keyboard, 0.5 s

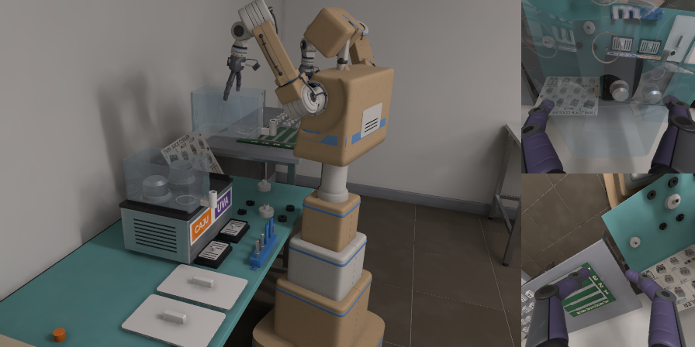R 215 393 2031, -6 100 7, -79 -1 -61, 52, tips 0 -35 146, 0 34 146. L -101 316 1606, -16 99 4, -21 1 -98, 126, tips 0 87 138, 0 -86 138. Base. Camera 868, 1 37 93, 100 -3 0

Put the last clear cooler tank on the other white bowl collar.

R> r1 s2 L> s2 B 2 -7 0.3
